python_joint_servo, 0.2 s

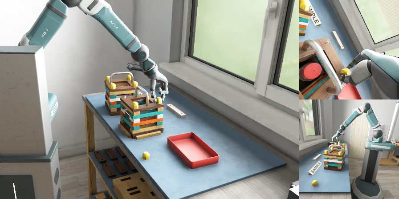R joints 73 28 109 10 -24, 220 -533 178, -24 -4 -97, 58 -80 -11, 13, tips 20 26 125, 15 64 126, 7 43 73. Torso joints 663. Base. Camera -1079 -396 714, 92 -7 -38, -6 -100 3
arm.servo_j([1.280, 0.484, 1.904, 0.180, -0.423])
arm.gripper.move(0.013)
arm.move_thumb(0.020, 0.026, 0.125)
arm.move_index(0.015, 0.064, 0.126)
arm.move_middle(0.007, 0.043, 0.073)
torso.move(0.663)
base.move(0.000, 0.000, 0.000)

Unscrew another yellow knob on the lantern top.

arm.servo_j([1.266, 0.474, 1.937, 0.123, -0.610])
arm.gripper.move(0.018)
arm.move_thumb(0.016, 0.022, 0.125)
arm.move_index(0.015, 0.070, 0.126)
arm.move_middle(0.007, 0.043, 0.074)
